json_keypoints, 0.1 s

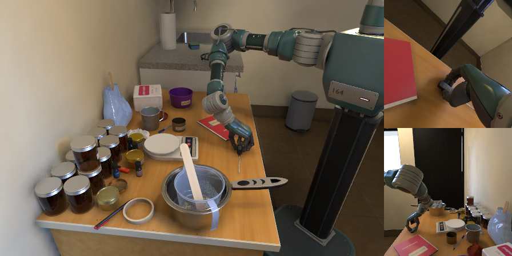R 262 -254 14, 0 1 -100, -71 70 1, 16, tips 16 34 122, 24 65 125, 6 64 124, -11 43 56, -22 42 51. Camera 923 263 584, -54 -67 -51, -78 63 1
{"arm": {"points": [262.0, -255.7, 133.7, 274.5, -266.9, 13.5, 249.0, -241.8, 13.9], "thumb": [15.9, 34.0, 122.4], "index": [23.6, 65.5, 124.7], "middle": [5.8, 64.2, 123.8], "ring": [-10.5, 43.3, 55.5], "little": [-22.3, 42.2, 50.6]}}

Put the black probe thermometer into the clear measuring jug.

{"arm": {"points": [262.4, -256.7, 137.7, 270.4, -263.4, 17.6, 255.2, -248.4, 17.7], "thumb": [17.3, 49.0, 116.9], "index": [22.3, 54.2, 121.5], "middle": [5.5, 56.9, 121.1], "ring": [-10.7, 43.7, 55.4], "little": [-21.7, 41.7, 51.0]}}
